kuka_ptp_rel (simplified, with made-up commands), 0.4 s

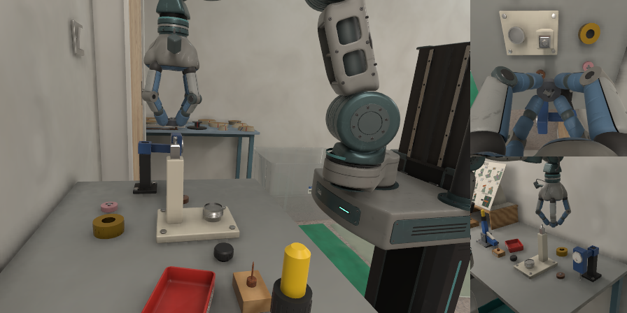R joints -40 59 12 87 0 80 27, 548 -13 222, 1 0 -100, 70 -71 1, 30, tips 0 -24 157, 25 0 157, 0 25 157, -24 0 157. Torso joints 533. Base. Camera 564 603 297, -24 -94 -25, -97 23 6

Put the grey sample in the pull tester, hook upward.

PTP_REL {A1 -9.34, A2 7.22, A3 -9.96, A4 18.91, A5 -0.33, A6 -8.93, A7 2.46}
GRIP(15.2)
